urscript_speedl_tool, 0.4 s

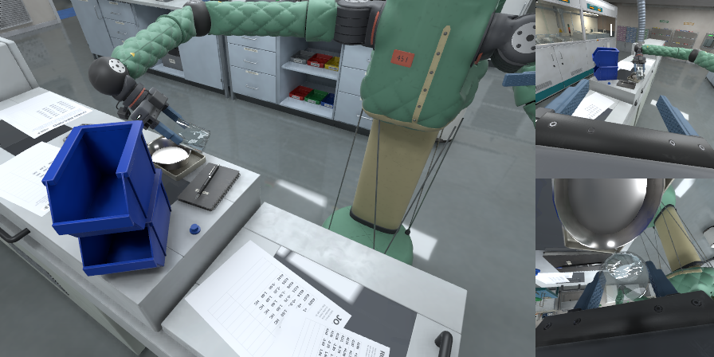R -246 456 698, 66 75 -2, 3 0 100, 65. L 408 229 447, -98 11 16, 17 13 98, 110. Camera 648, -1 67 74, 100 2 0

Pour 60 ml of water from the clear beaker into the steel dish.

speedl(in_tool([0.018, 0.002, 0.008, 0.01, -0.31, 0.00]), a=5) # right
rq_move(128) # right
speedl(in_tool([0.001, 0.001, -0.001, 0.00, 0.00, 0.00]), a=5) # left
rq_move(0) # left
